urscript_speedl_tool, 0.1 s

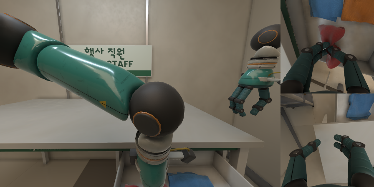R 386 113 326, 0 99 10, -100 0 1, 35, tips 0 -27 146, 12 25 147, -12 25 147. L 24 260 201, 1 94 33, -1 33 -94, 0, tips 0 8 145, 12 -1 145, -12 -3 146. Base. Head 0 9. Camera 1021, 0 15 99, 100 0 0

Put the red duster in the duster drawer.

speedl(in_tool([0.000, 0.000, 0.000, 0.00, 0.00, 0.00]), a=5) # right
rq_move(184) # right
set_thumb([0.000, 0.000, 0.000]) # right
set_index([0.000, 0.000, 0.000]) # right
set_middle([0.000, 0.000, 0.000]) # right
speedl(in_tool([0.005, 0.089, 0.024, 0.00, 0.00, 0.00]), a=5) # left
rq_move(255) # left
set_thumb([0.000, 0.000, 0.000]) # left
set_index([0.000, 0.000, 0.000]) # left
set_middle([0.000, 0.000, 0.000]) # left
set_base([0.000, 0.000, 0.00])
set_head([0.00, 0.00])
